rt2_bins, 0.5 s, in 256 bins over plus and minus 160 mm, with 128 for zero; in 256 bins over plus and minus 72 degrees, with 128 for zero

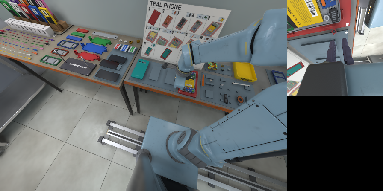R 356 123 862, 0 1 -100, -100 -2 0, 16. Base. Camera 0 204 1310, 44 14 -89, 31 -95 0

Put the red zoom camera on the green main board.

0 130 126 129 128 128 145 199 128 128 128
